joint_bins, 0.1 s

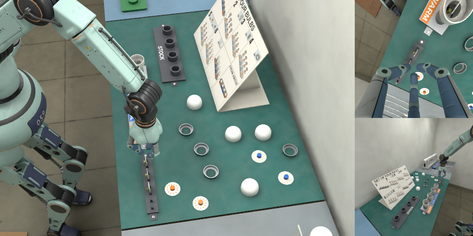R joints 17 34 96 2 46 -35, 476 -151 116, -5 0 -100, 95 30 -5, 15, tips 0 -16 146, 13 8 147, -13 8 147. Torso joints 274. Base. Camera 710 -908 1265, -11 61 -78, 99 15 -2

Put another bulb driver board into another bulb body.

135 136 120 131 126 120 27 128 128 128 128 128 128 128 128 128 128 128 128 128
